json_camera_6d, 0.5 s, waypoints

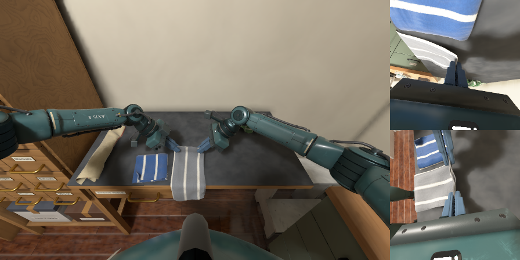R 22 75 625, -64 58 50, -1 -66 75, 4. L -73 71 624, 64 57 51, 0 -67 75, 3. Base. Head 0 42. Camera 1380, 0 -74 -67
{"right": {"position": [0.022, 0.075, 0.625], "rotation": [-0.768, -0.473, -0.433, -0.015, -0.662, 0.749], "gripper": 0.004}, "left": {"position": [-0.073, 0.071, 0.624], "rotation": [-0.766, 0.478, 0.430, 0.002, -0.667, 0.745], "gripper": 0.003}, "base": [0.000, 0.000, 0.000], "head": [0.001, 0.735]}

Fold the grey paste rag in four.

{"right": {"position": [0.023, 0.055, 0.652], "rotation": [-0.768, -0.472, -0.433, -0.013, -0.664, 0.747], "gripper": 0.005}, "left": {"position": [-0.073, 0.051, 0.650], "rotation": [-0.767, 0.475, 0.432, 0.006, -0.668, 0.745], "gripper": 0.004}, "base": [0.000, 0.000, 0.000], "head": [0.000, 0.735]}
